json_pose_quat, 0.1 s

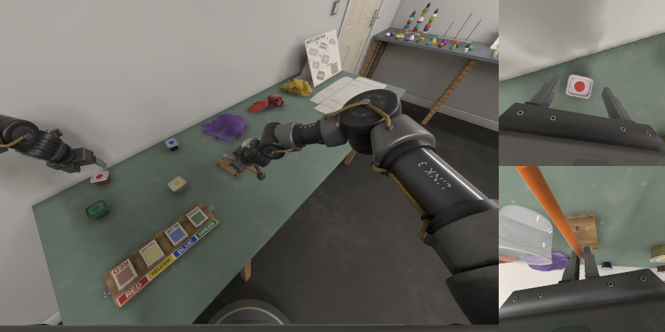R 667 56 67, 53 41 -74, -77 60 -21, 10. L 611 611 93, 41 11 -91, 27 -96 0, 79. Base. Head 0 48. Camera 129 0 637, 67 0 -74, 0 -100 0
{"right": {"position": [0.667, 0.056, 0.067], "rotation": [0.352, -0.442, 0.822, 0.061], "gripper": 0.010}, "left": {"position": [0.611, 0.611, 0.093], "rotation": [0.030, -0.967, -0.130, -0.215], "gripper": 0.079}, "base": [0.000, 0.000, 0.000], "head": [0.000, 0.839]}

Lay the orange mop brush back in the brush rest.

{"right": {"gripper": 0.000}}
